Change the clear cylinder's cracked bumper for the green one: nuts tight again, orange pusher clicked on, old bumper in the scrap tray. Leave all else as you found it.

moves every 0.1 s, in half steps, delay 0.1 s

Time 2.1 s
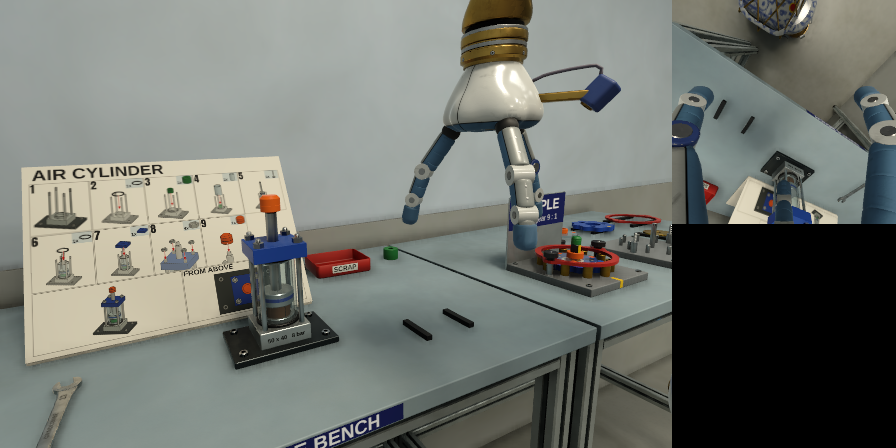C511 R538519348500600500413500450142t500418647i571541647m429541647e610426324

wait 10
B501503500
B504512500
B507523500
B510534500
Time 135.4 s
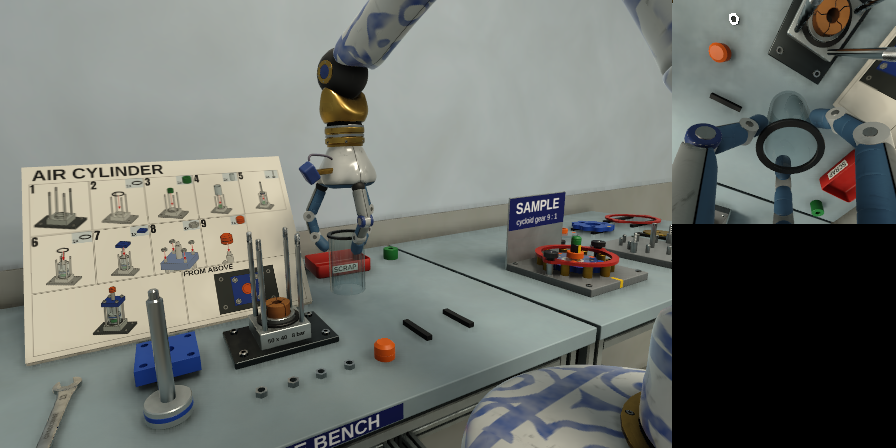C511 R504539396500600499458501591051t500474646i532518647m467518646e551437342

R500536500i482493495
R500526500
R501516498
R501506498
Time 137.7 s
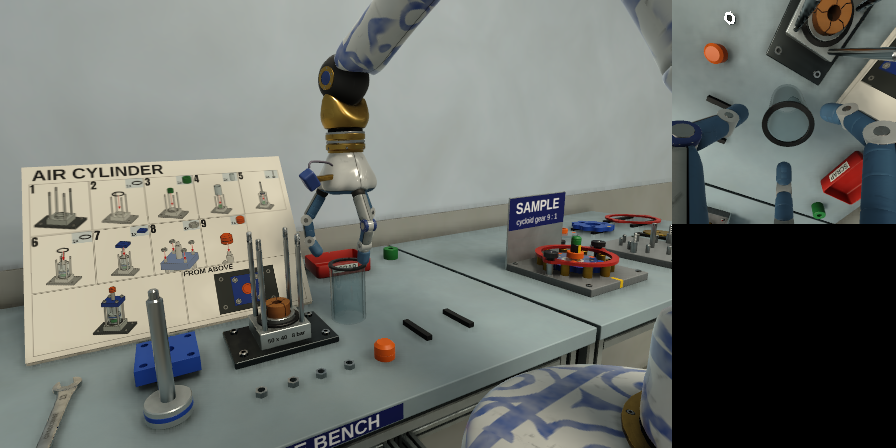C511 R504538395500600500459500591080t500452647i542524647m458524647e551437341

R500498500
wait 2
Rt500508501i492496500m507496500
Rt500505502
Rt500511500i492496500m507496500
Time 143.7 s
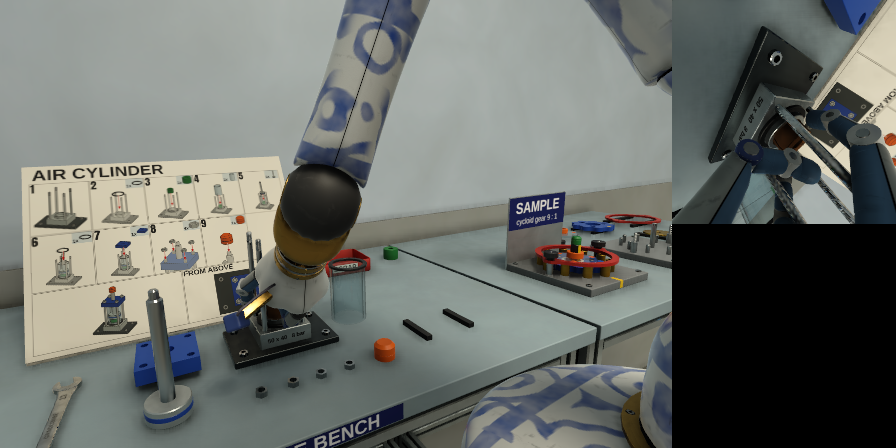C511 R478557377471572563470431566044t500525611i528516648m472516648e532439331

Rt500500498i497498501m503498501
Rt500500499i497498501m503499501
Rt500500501i497498501m503499501
Ri497498501m503499501
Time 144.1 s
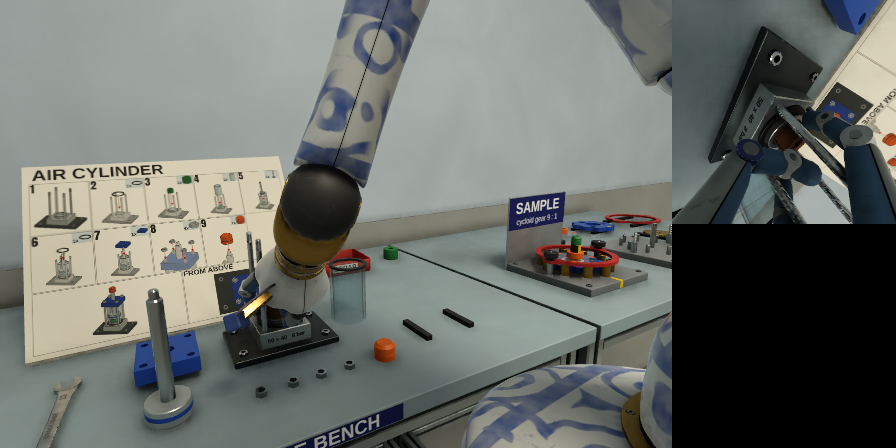C511 R478557377471572563470431566039t500525610i525514650m475514649e532439331

hold
Ri497499500m503499500
R500498500t500500499i495499500m503499501
R500486500m504499501
R500470500m504499500
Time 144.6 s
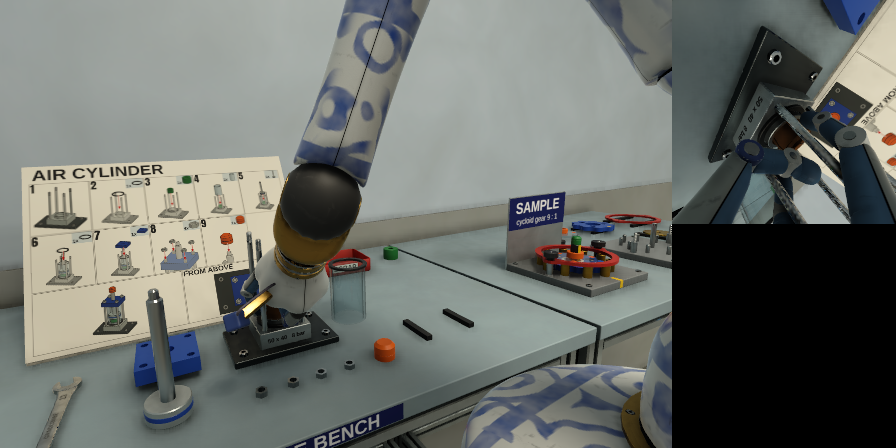C511 R478556377471572563470431566038t500525611i524513651m476514651e532439331

R500450500
R502436501
R502430501
R500428500
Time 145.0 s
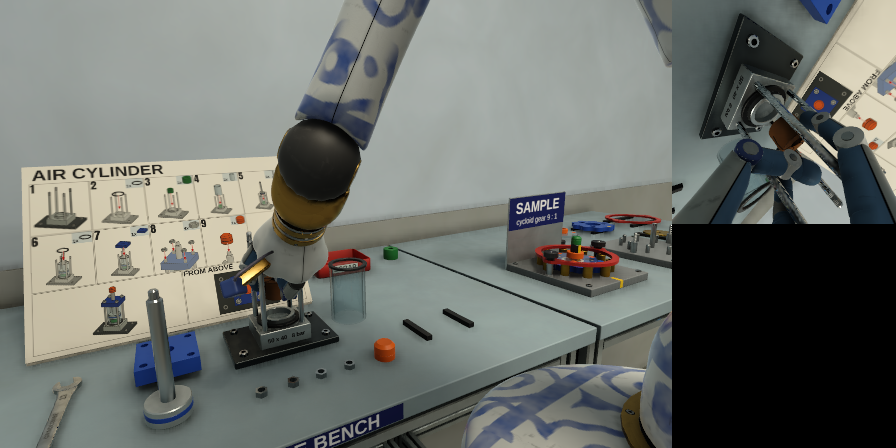C511 R478546377471572563470430565037t500525610i524513652m476513652e538433325

R500428500
R500428500
R500428500498500499500
R500432503
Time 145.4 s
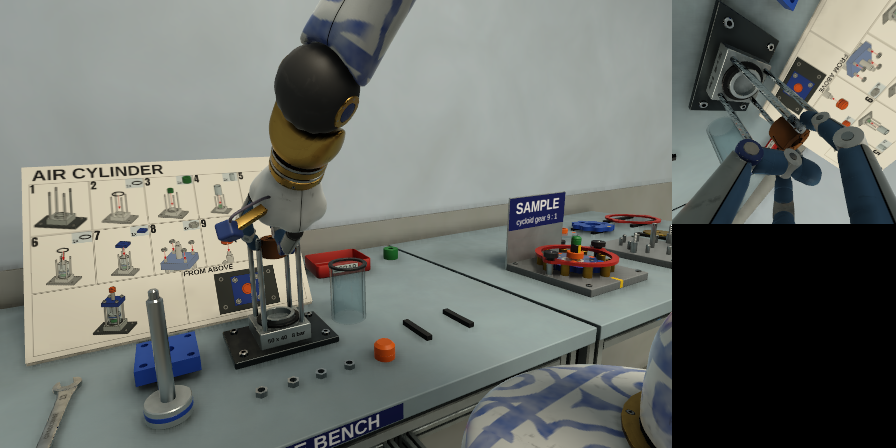C511 R478530377471572563470431566037t500525610i524513652m476513652e548428315

R505448521498500499500
R510466541497500498500
R518484569495500497500
R522494587495500497500
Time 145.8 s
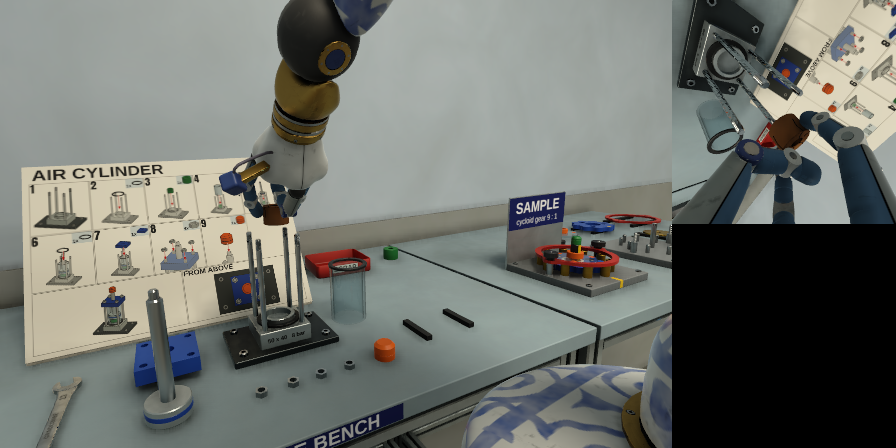C511 R479521383472574562469432567037t500525610i524513652m476513652e554426311

R526500599492500497500
R528500603492500497500
R530498604495500497500
R530498604495500497500
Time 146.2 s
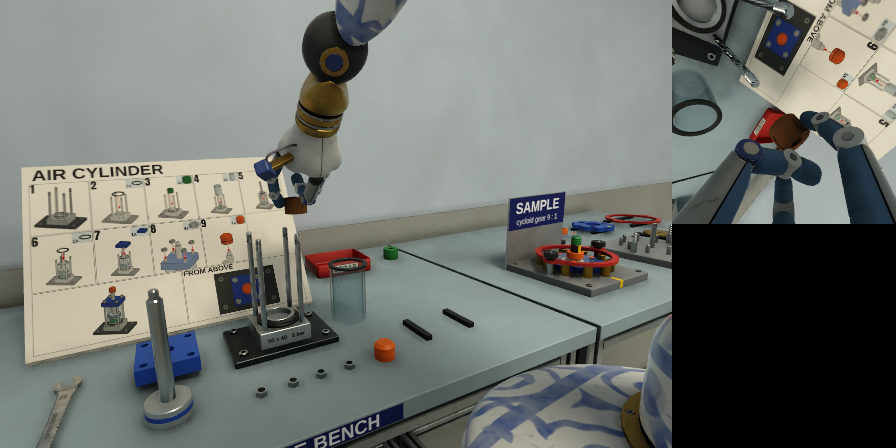C511 R485521403474578558468437571037t500525610i524513652m476513652e552428319

R529498606495498497500
R529498606494498498500
R529498606494500498500e520534580
R528500603495500497500e520540583
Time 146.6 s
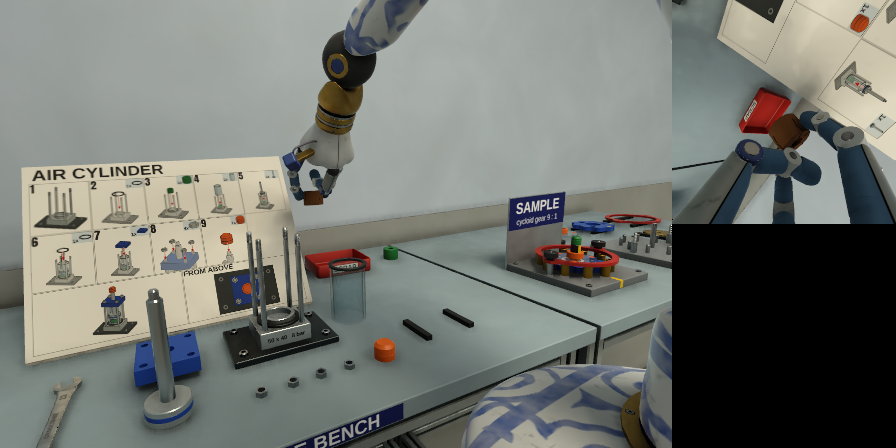C511 R491521425475581553467441574037t500525610i524513652m476513652e553433334

R530500604495500497500e517546580
R528502603494500498500
R524520598494500498500
R522542587495500497500
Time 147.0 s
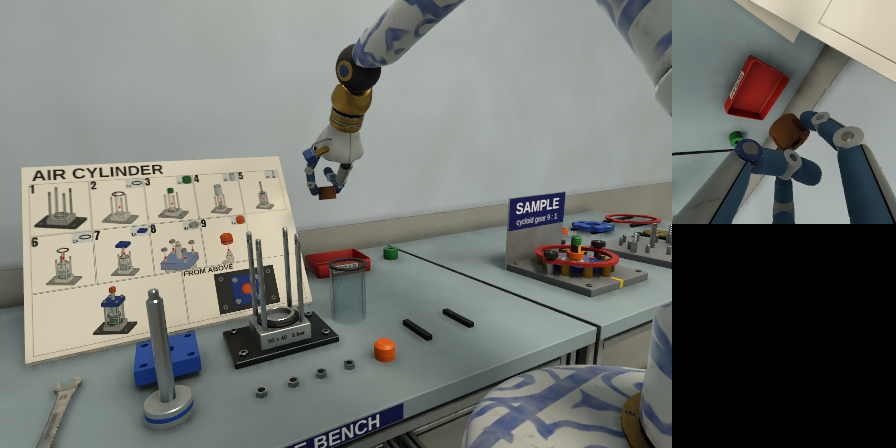C511 R497521447477584549465446577037t500525610i524513652m476513652e557443352

R515570562495500497500
R509588536495500497500
R502592514495500497500
R500582503497500498500
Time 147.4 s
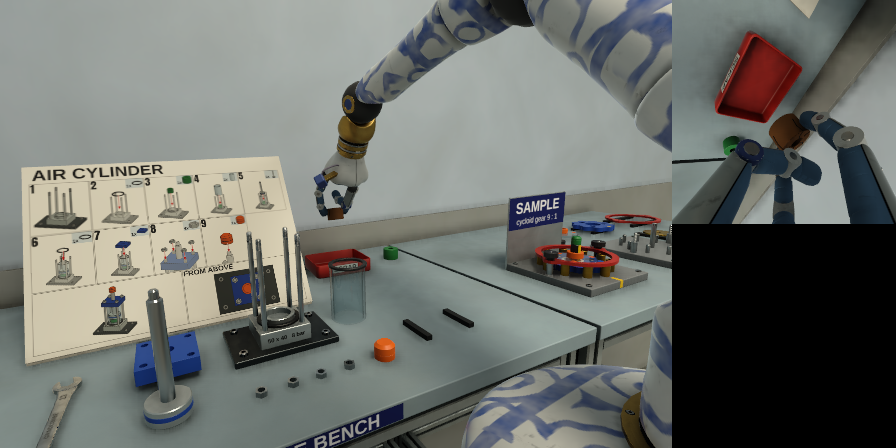C511 R500537459480587545464451579037t500525610i524513652m476513652e556456365

R500560500497500498500
R498538499
R498518499
hold
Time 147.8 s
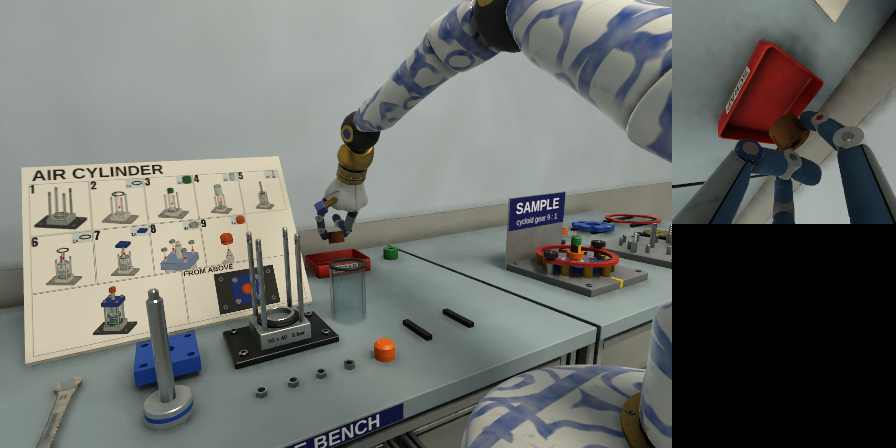C511 R500549459481588542463453580037t500525610i524513652m476513652e554461369

hold
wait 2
R501510498
R501524498
R500542500
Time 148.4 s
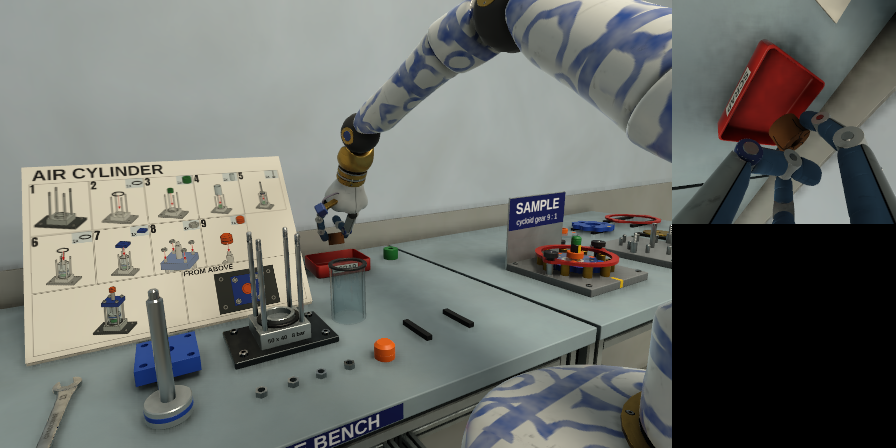C511 R500549458481588543463453580037t500525610i524513652m476513652e554462369

R500552500
R500550500
R500540500
R500530500
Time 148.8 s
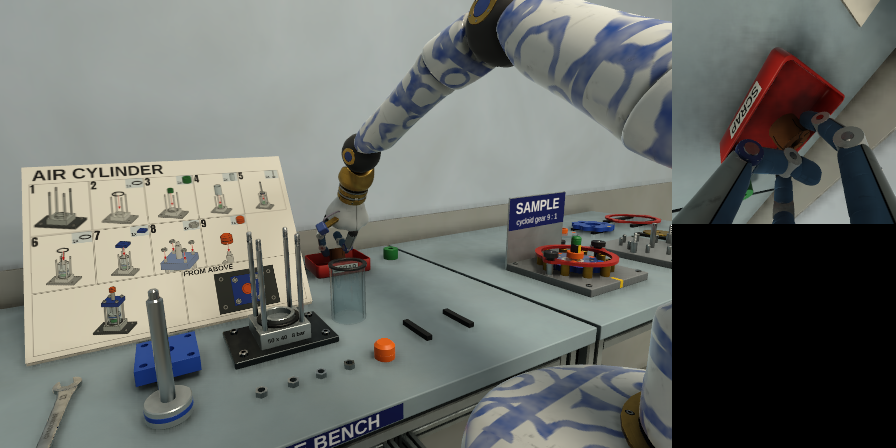C511 R500559459481588543463453580037t500525610i524513652m476513652e552466372

R500522500
hold
hold
hold
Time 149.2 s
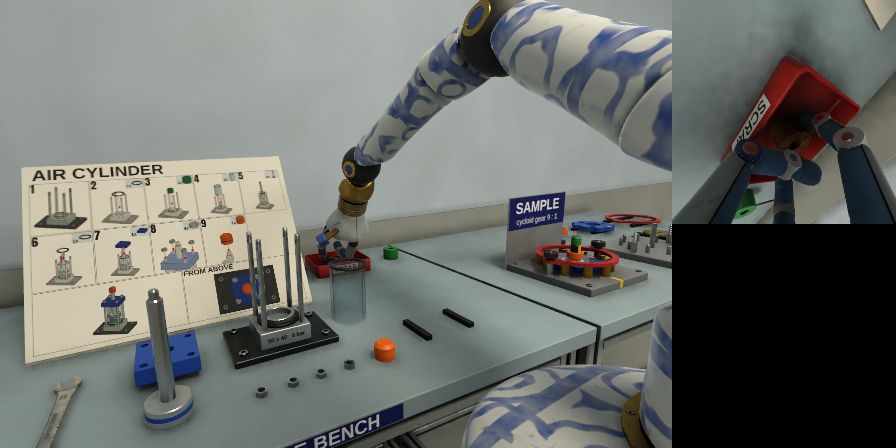C511 R500564459481588543463453580037t500525610i523514652m477514652e551468373

hold
Rt500500499i504502500m496502500
Ri503502500m497502500
Rt500500501i503502499m497502499
R500500500i503502499m497502499
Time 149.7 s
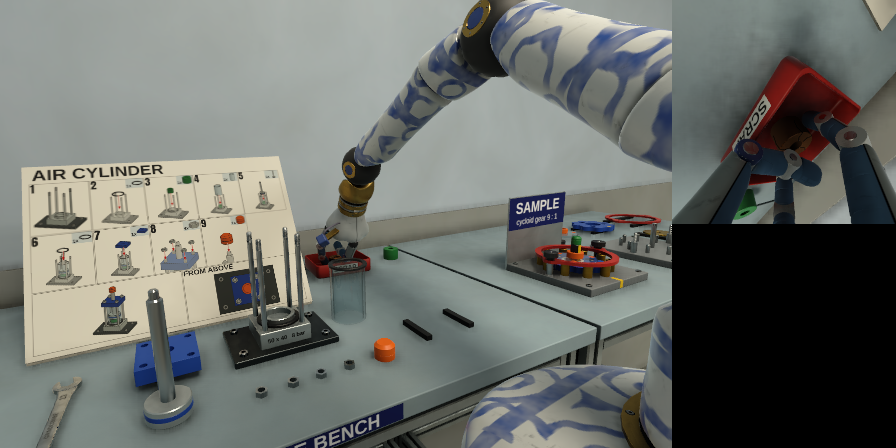C511 R500564458481588543463453580041t500525609i526515652m474515652e551468373

Ri503501499m497502499
Ri503501499m497502499
Rt500500499i503501499m497502499
Ri503502499m497501499
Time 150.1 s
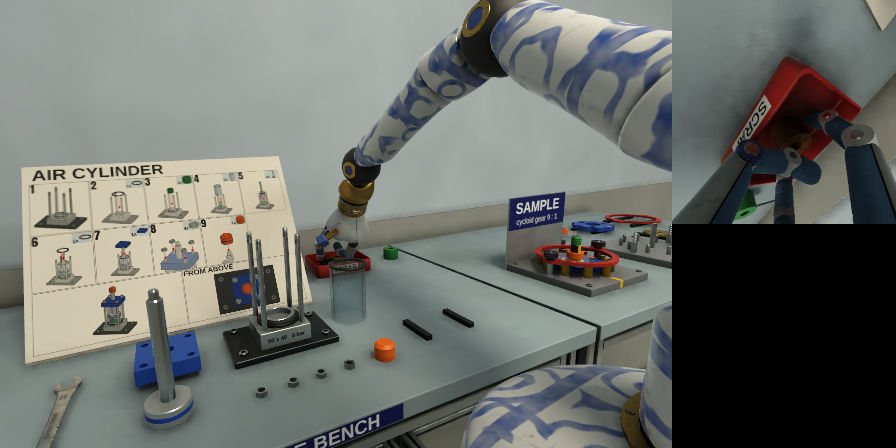C511 R500564458481588543463453580045t500525611i529517650m471517650e551468373

Ri503502499m497501499
Rt500500501i503502499m497501499
Ri503502499m497502499
Ri503502499m497502499
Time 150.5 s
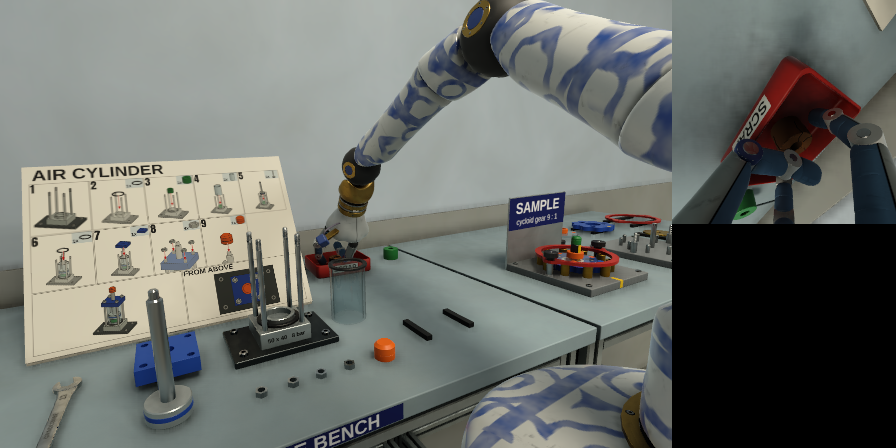C511 R500564458481588543463453580050t500525610i532519649m468518649e551468373

R500498500i502501499m498501499
R500486500t500500499i501500499
R500472500i500500499m501500499
R501460498i499499499
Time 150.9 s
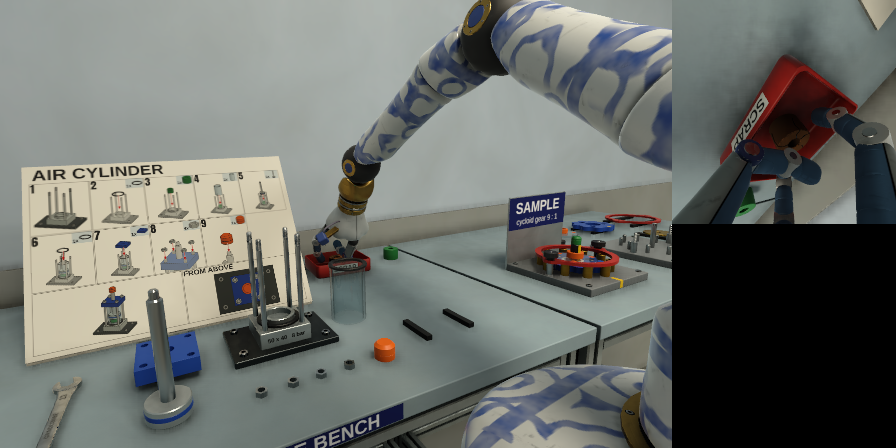C511 R500562459481588543463453580053t500525610i534520648m466520648e551467372

R503454500t500500501m501499499
R508460503502500501500
R516472509503500502500
R533486519507500505500
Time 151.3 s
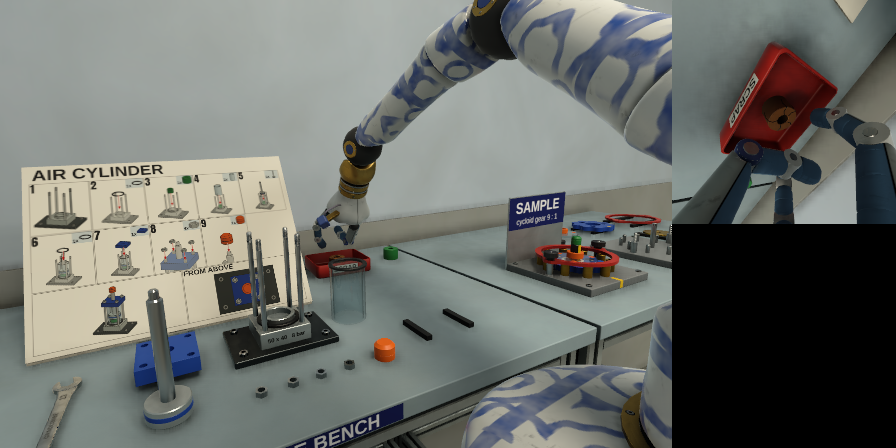C511 R501554459480588544464452580051t500525611i533519647m467519647e553463370

R554496528511500505500t500500499e544496504
R572500536515498506500t500500498
R585500542517500507500t500500499
R590502546516500509500t500500501
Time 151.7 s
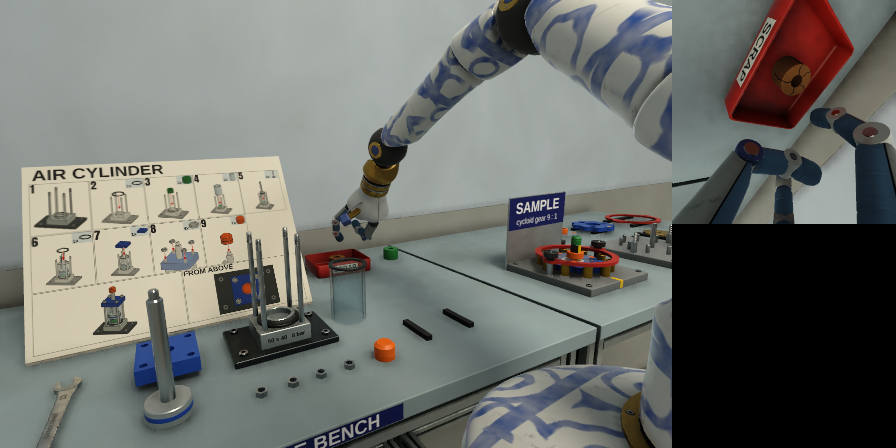C511 R513553465477583551465444575051t500526610i533519647m467518647e561462371

R588502545516500509500
R578502538516500509500
R563504532515500506500
R539510520509500504500t500500499
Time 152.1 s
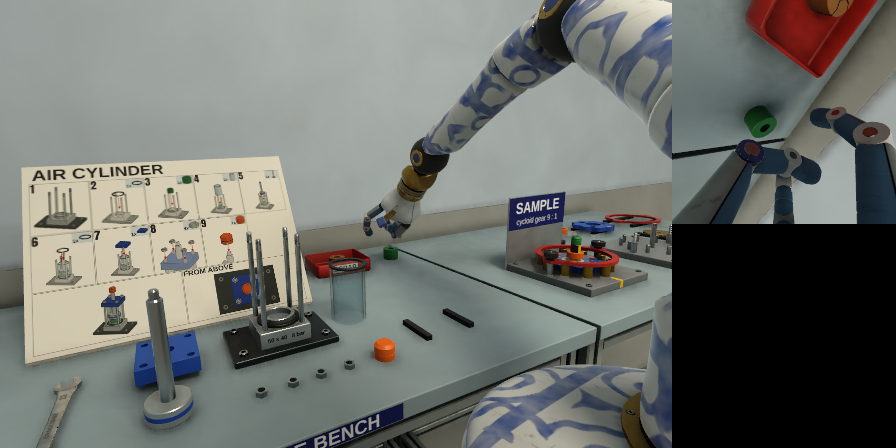C511 R530553474472575560469434568051t500526611i533519647m467518647e574464372

R520518509506500502500
R506512502
R500504500502500501500t500500501
R500500500
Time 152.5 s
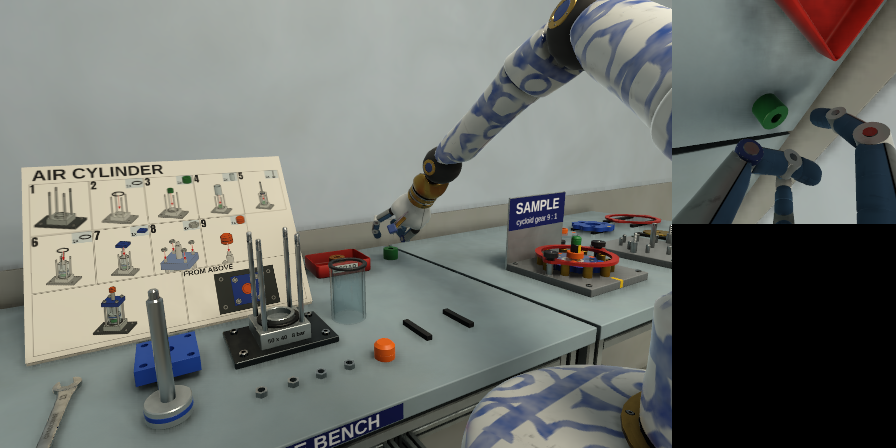C511 R534555476471572563470431566051t500526610i533519647m467518647e578467373

hold
R500502500
R500510497t500500499
R500522497
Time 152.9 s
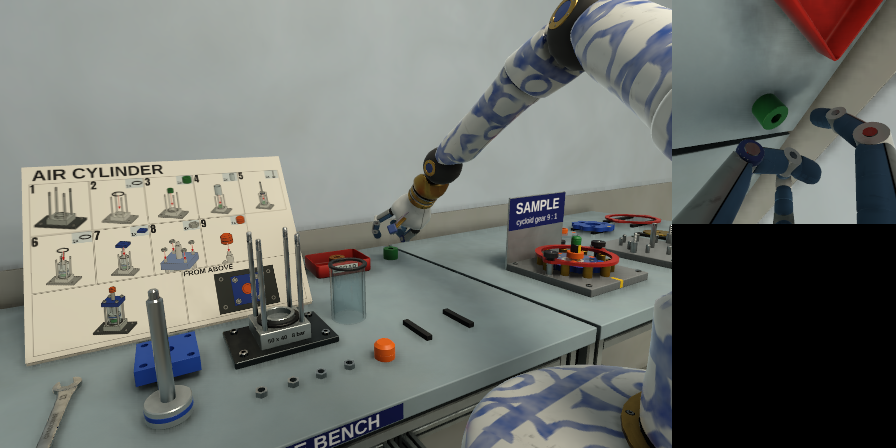C511 R534556476471572563470431566051t500526611i533519647m467519647e578467373

R500534497
R498540499
R498534499503500500500t500500501
R498524499
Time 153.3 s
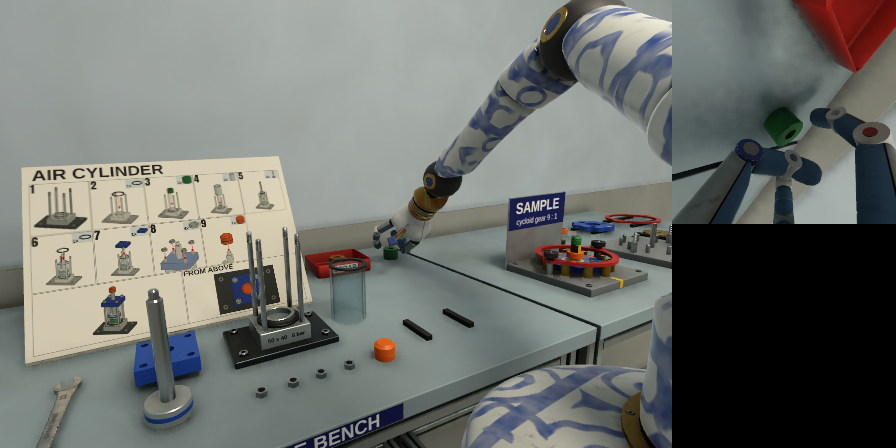C511 R534563476471572563470431566051t500526610i533519647m467518647e577470375

R501512498
Rt500500499
R500500500
hold
Rt500500501i495497500m505498500
Ri497499501m503499501
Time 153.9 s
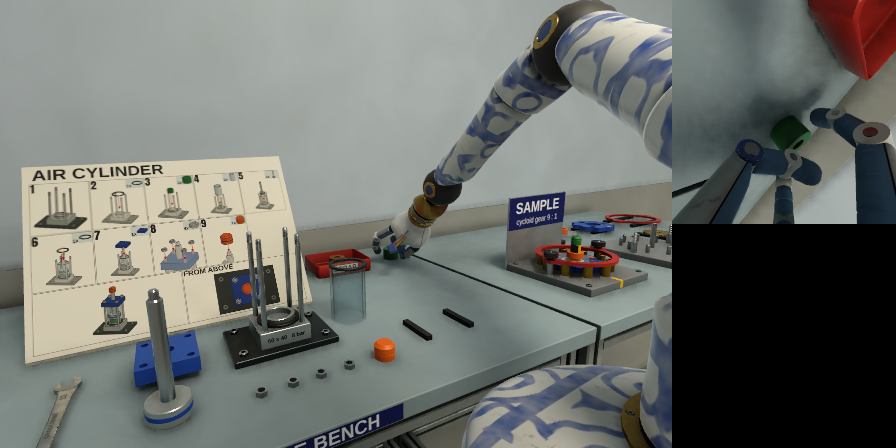C511 R534565476471572564470430565051t500526610i533519647m467518647e575471375

Ri497499501m503499501
Ri497498501m503498501
Rt500500499i497498501m503498501
Ri497498501m503498501
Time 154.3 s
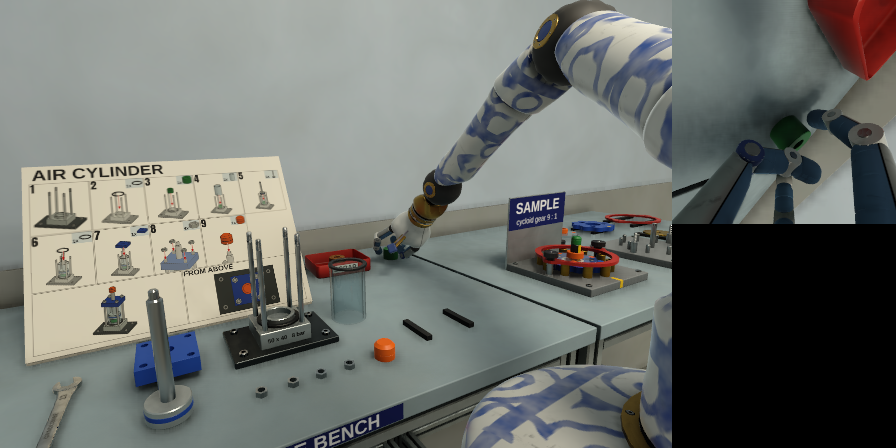C511 R534565476471572564470430565046t500526611i529517648m471517648e575471375

Ri497498501m503498501
Ri497498501m503498501
Rt500500501i497498501m503498501
Ri497498501m503498501
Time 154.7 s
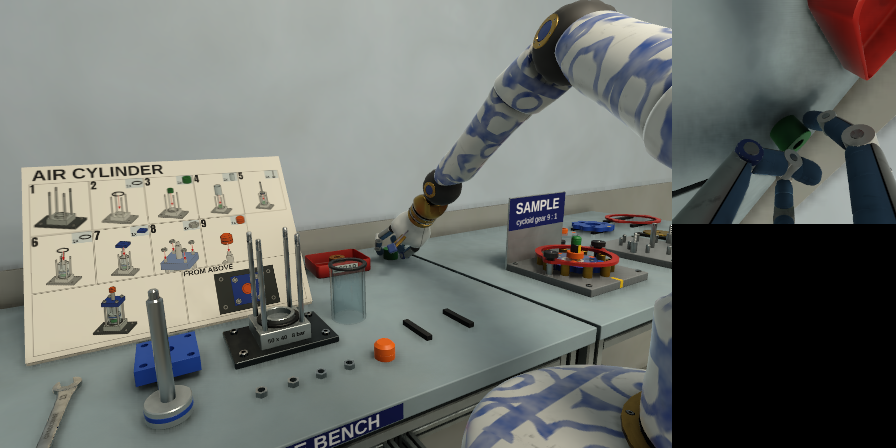C511 R534565476471572564470430565041t500526610i526515649m474515649e575471375

Ri497498501m503498501
Rt500500499i497499501m503499501
Ri496499501m504499501
R500498500i495499500m505499500
R500486500
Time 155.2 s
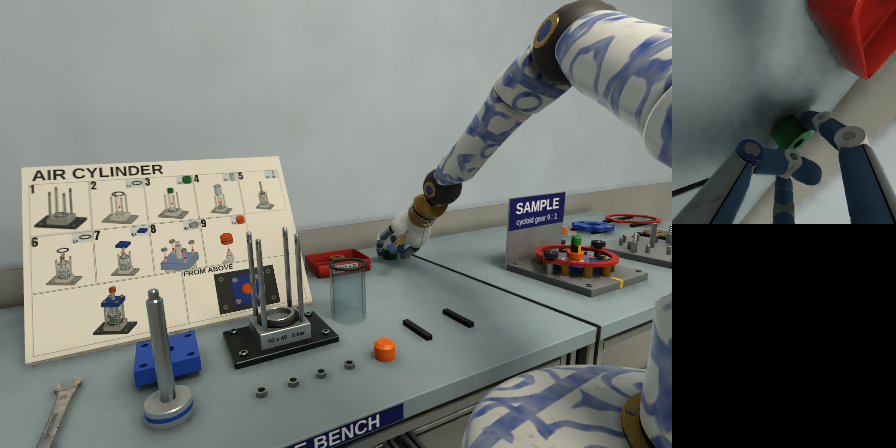C511 R534565476471571564470430565038t500526610i524514652m475514652e575471375

R500470500t500500501m505499499
R500444500
R500422500
R500406500
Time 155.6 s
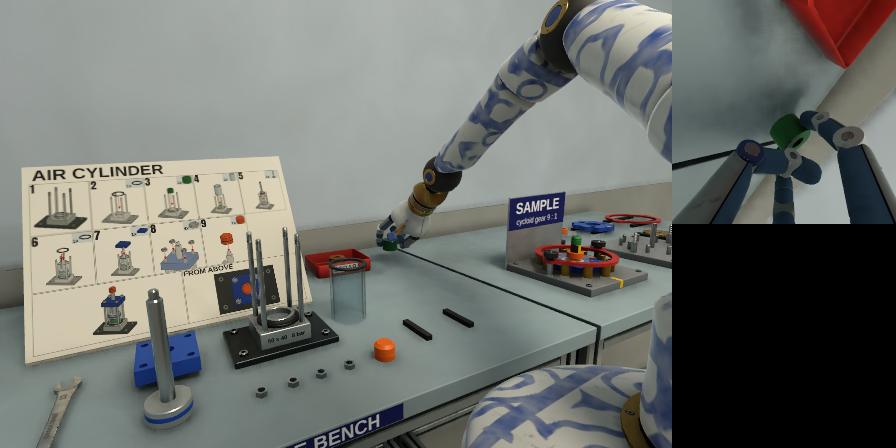C511 R534554476471571564470430565038t500526611i524513652m476514652e577466372

R498396496
R492394487
R485398472
R473414452497500500500
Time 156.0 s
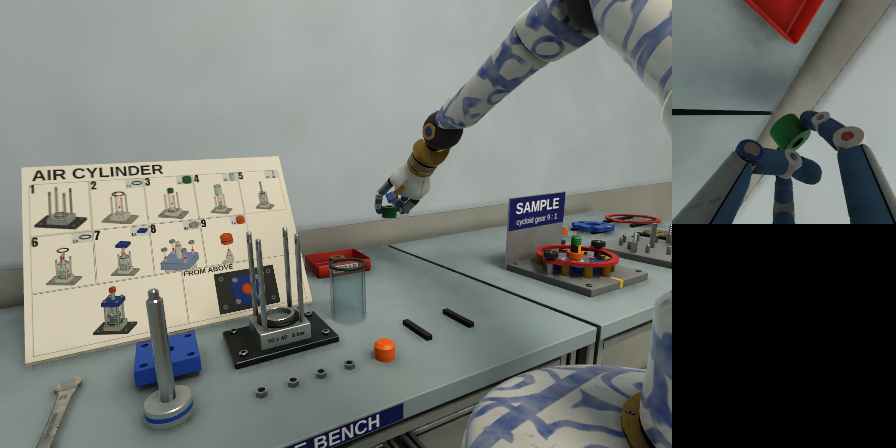C511 R533535474471571564470430565038t500526611i524513652m476514652e579458367

R463430435
R453452421e476438440
R450472411e469442437
R446488406e458448434
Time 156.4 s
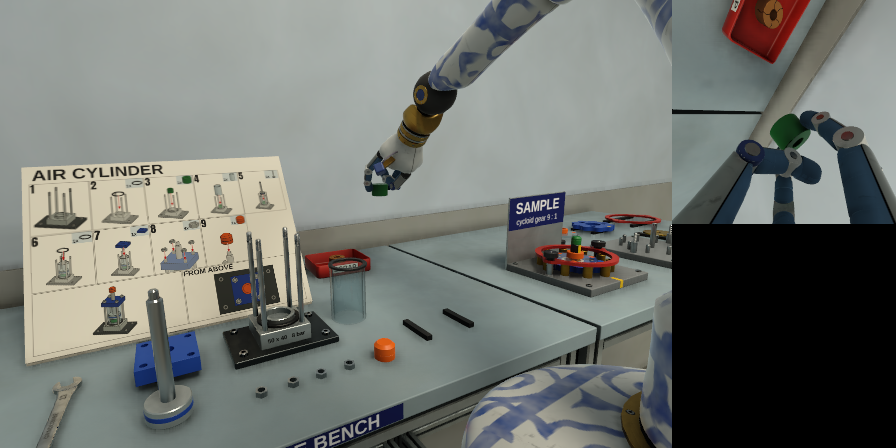C511 R525522460471572563470430565038t500526611i524513652m476514652e576445355

R446498406
R444502405
R446500406
R447500404
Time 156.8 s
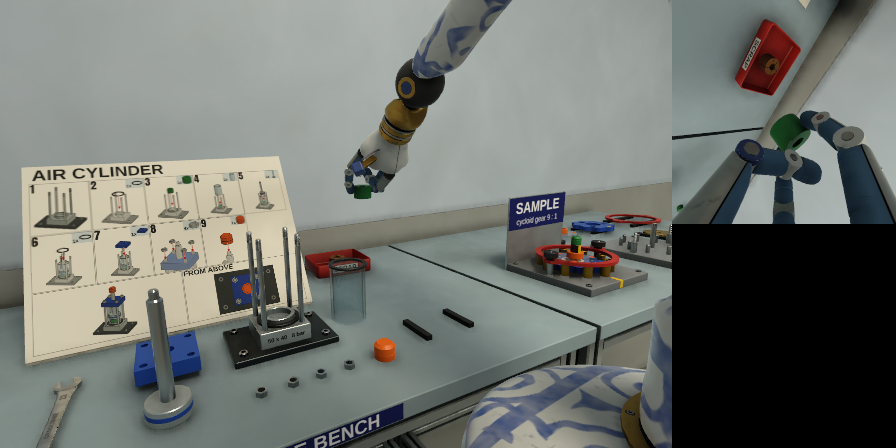C511 R514522440471572563470430565038t500526611i524513652m476513652e566435341

R447500404
R448500407
R448500410
R447500409
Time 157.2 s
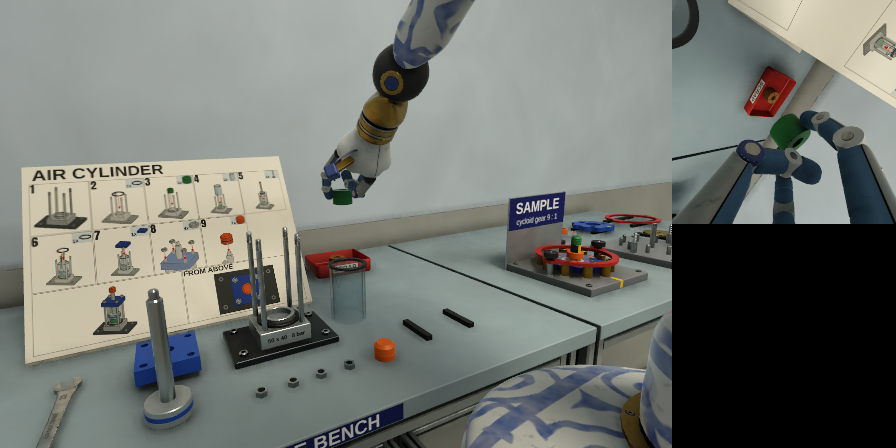C511 R503521420471572563470430565038t500526611i524513652m476513652e555429325

R444502405
R446502403
R444502405
R444502405
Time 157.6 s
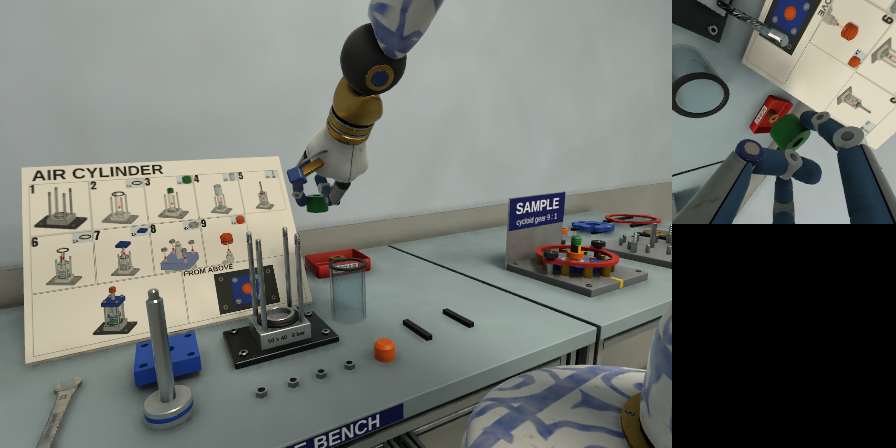C511 R492521401471572563470431565038t500526611i524513652m476513652e552427313

R446500406
R452500415
R460502428
R473506452
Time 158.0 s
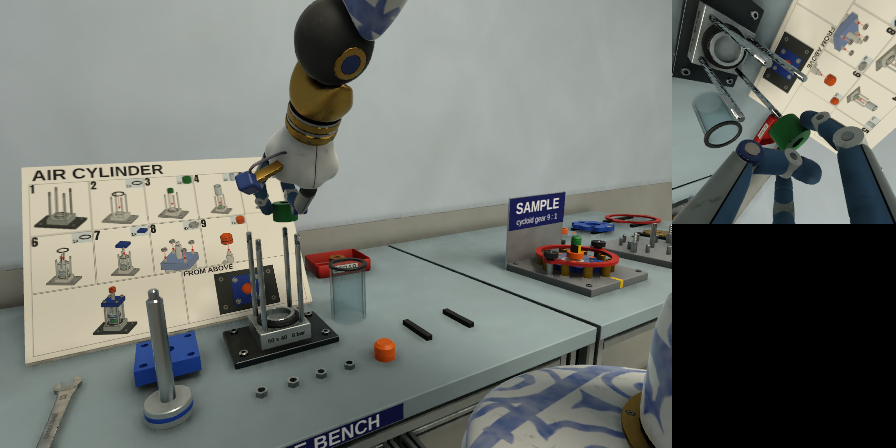C511 R481521382471572563470431565038t500526611i524513652m476513652e553426308

R483508471
R494508488
hold
hold
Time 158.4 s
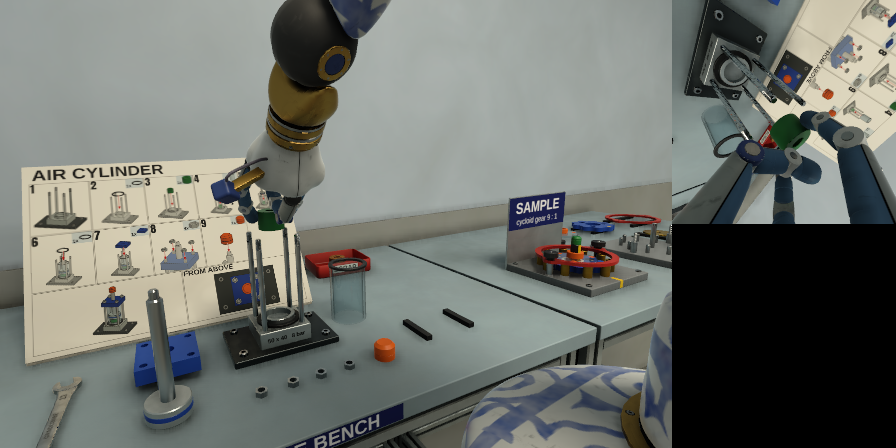C511 R478523377471572563470431566038t500526611i524513652m476513652e552426307

hold
R501510498
R502524497
R501542498
R500554500
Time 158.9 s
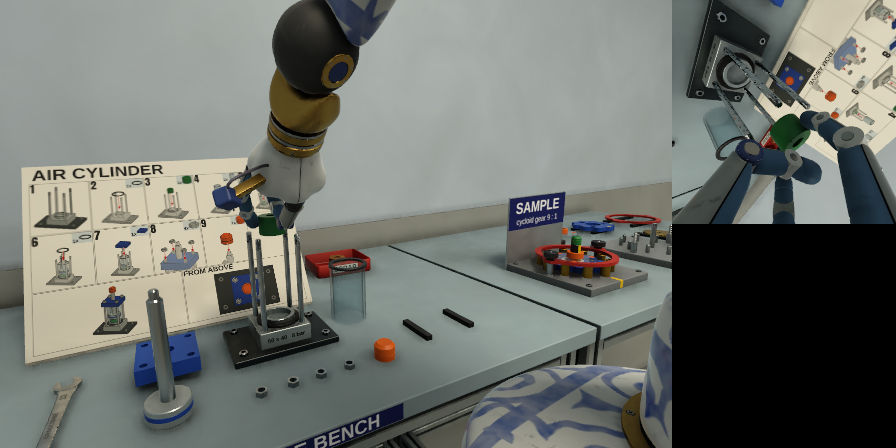C511 R478525377471572563470431566038t500526611i524513652m476513652e550427307

R500562500
R500564500e444518507
R500564500
R498562499500500503500
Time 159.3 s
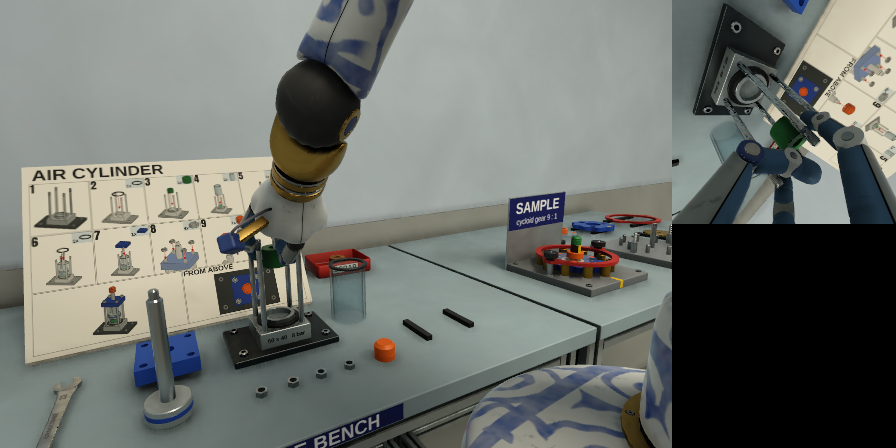C511 R478538377471572563470431566038t500526611i524513652m476513652e540429309

R500552500
R501542498
R501532498
R500524500
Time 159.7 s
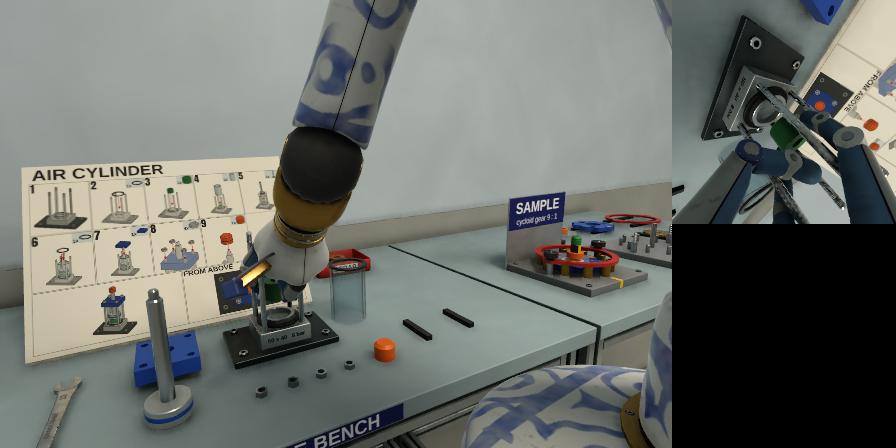C511 R478549377471572563470431566038t500526611i524513652m476513652e531434313

R500512500
R500504500
hold
hold
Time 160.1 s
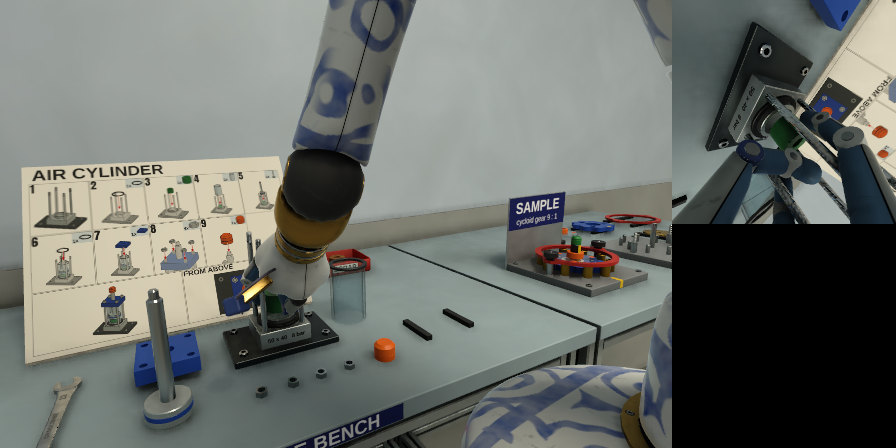C511 R478552377471572563470431566038t500526611i524513652m476513652e528435314

R502502501
R502504501
R502504501
hold
hold
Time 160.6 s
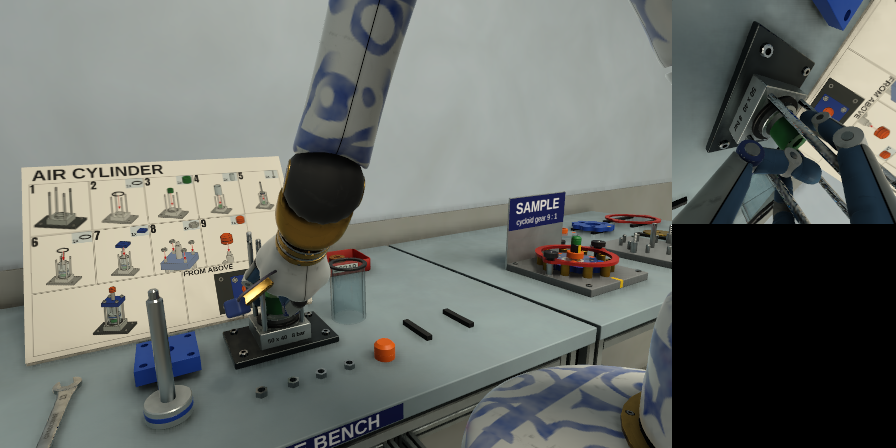C511 R478553377471572563471431566038t500526611i524513652m476513652e528436315

hold
R500504500
R500506500
R500508500
R500508500
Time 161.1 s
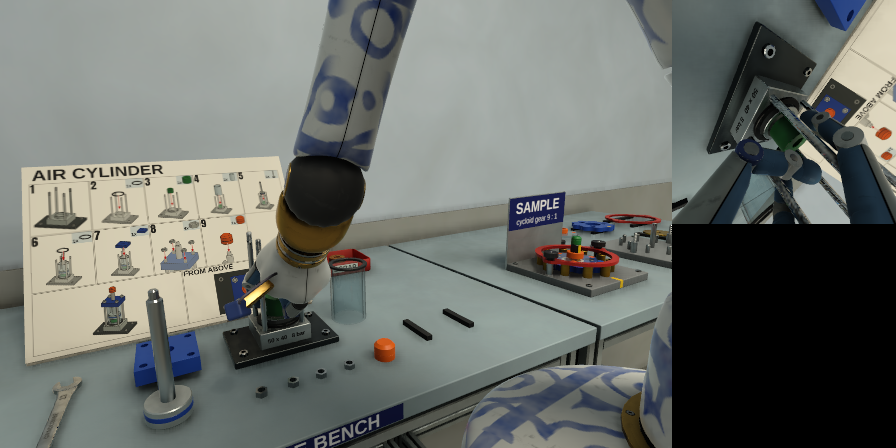C511 R478554377471572563470431566038t500526611i524513652m476513652e527436315

hold
hold
hold
R500504500
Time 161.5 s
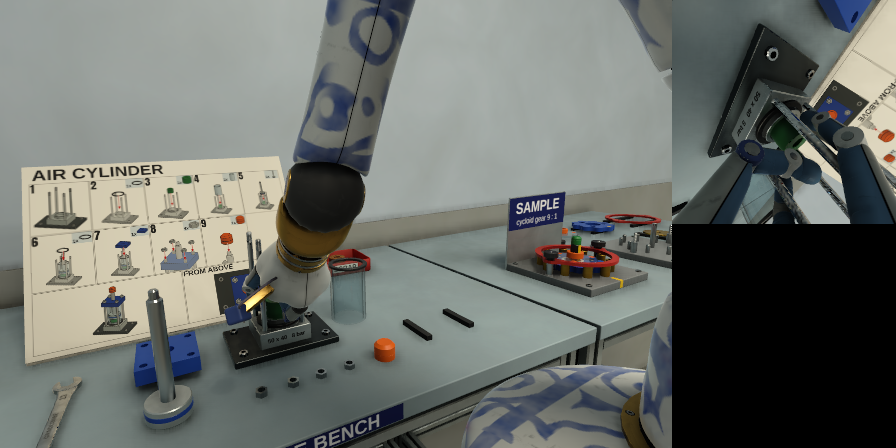C511 R478555377471572563470431566038t500526611i524513652m476513652e526437316

R500508500
R500508500
R502506501
hold
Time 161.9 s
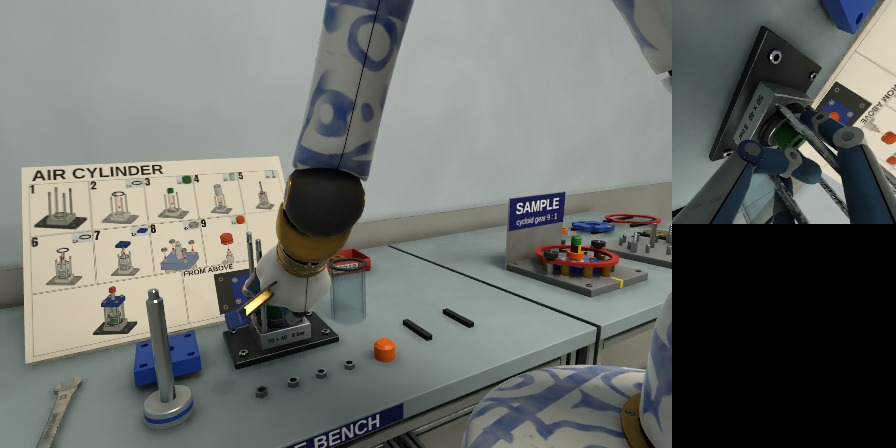C511 R478556377471572563471431566038t500526611i524513652m476513652e525437317

R500502500
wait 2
Ri503502500m497502500
Ri503502499m497502499
Rm497502499
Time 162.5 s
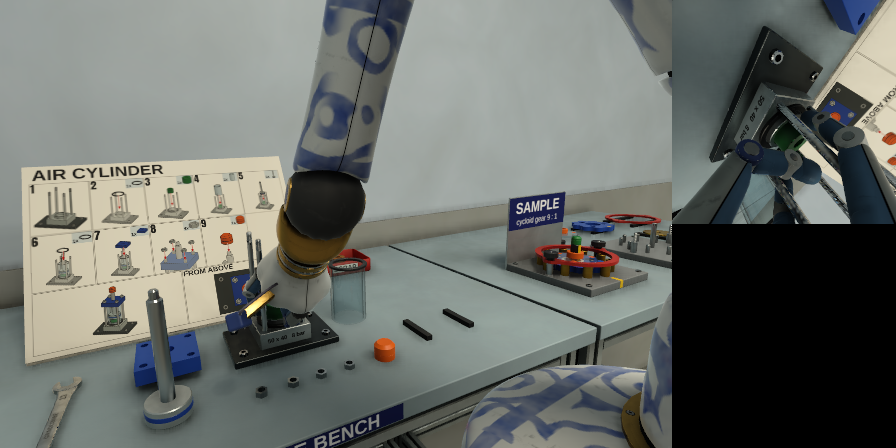C511 R478557377471572563470431566040t500526611i525514652m475515652e525438317

Rt500500499i503502499m497502499
Ri503502499m497502499
Ri503502499m497502499
Ri503502499m497502499
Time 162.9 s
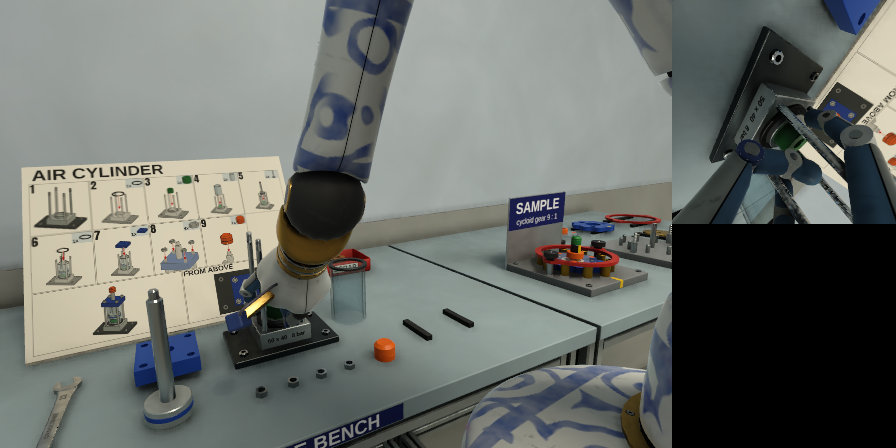C511 R478557377471572563470431566045t500526610i529517650m471517650e525438317

Rt500500501i503502499m497502499
Ri503502499m497502499
Ri503502499m497501499
Rt500500499i503502499m497501499
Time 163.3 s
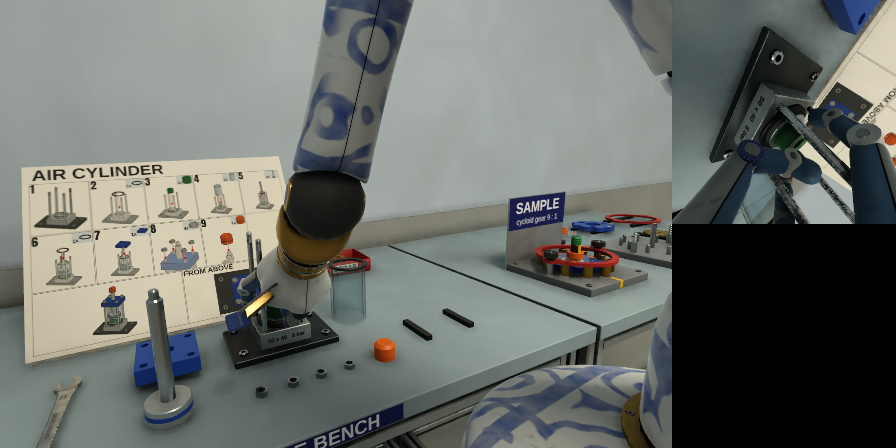C511 R478557377471572563470431566050t500526611i532518649m468519649e525438317

Ri503502499
R500498500i502501499m499501499
R500486500t500500501i500500499m500500499
R500470500i499499499
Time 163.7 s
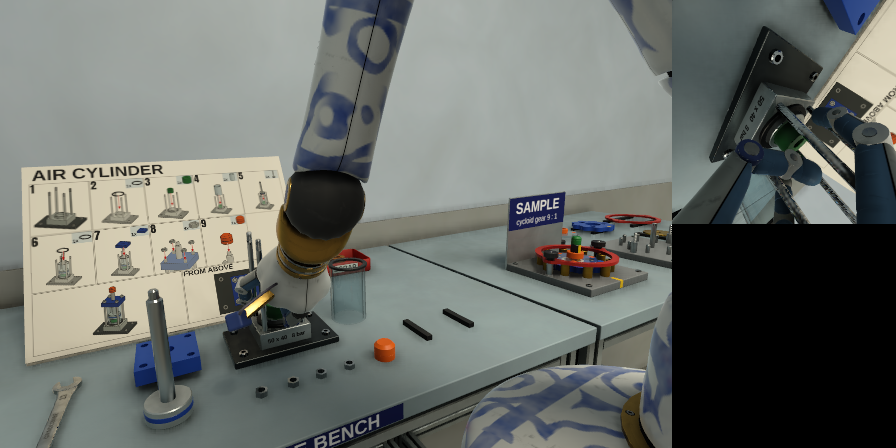C511 R478556377471572563471431566054t500526610i534520648m466519648e525438317

R501450498m501499499
R502432501i499499499
R500416500t500500499
R500408500
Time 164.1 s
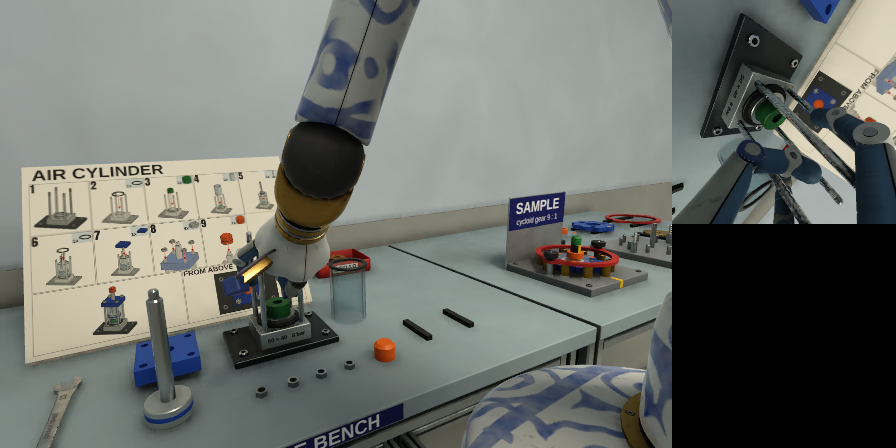C511 R478545377471572563470431566051t500526611i533519647m467519647e533433313

R500410500
R500422500
R500444500500500497500t500499501
R500462500
